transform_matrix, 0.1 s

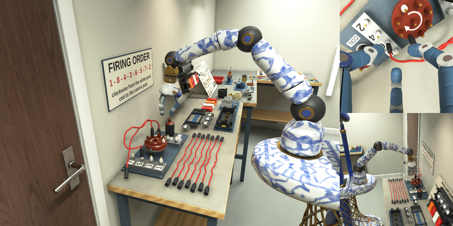R 646 -55 227, 16 4 -99, 92 35 17, 39, tips 0 -28 146, 24 13 147, -24 14 147. Base. Camera 271 894 623, 32 -87 -37, -94 -34 -3
matrix: -0.352 0.922 0.164 0.646 0.936 0.350 0.041 -0.055 -0.020 0.167 -0.986 0.227; gripper: 0.039; thumb: 0.000 -0.028 0.146; index: 0.024 0.013 0.147; middle: -0.024 0.014 0.147
base: 0.000 0.000 0.000

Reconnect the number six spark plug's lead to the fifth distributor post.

matrix: -0.424 0.892 0.158 0.652 0.905 0.423 0.041 -0.061 -0.030 0.161 -0.987 0.184; index: 0.023 0.013 0.147; middle: -0.023 0.013 0.147
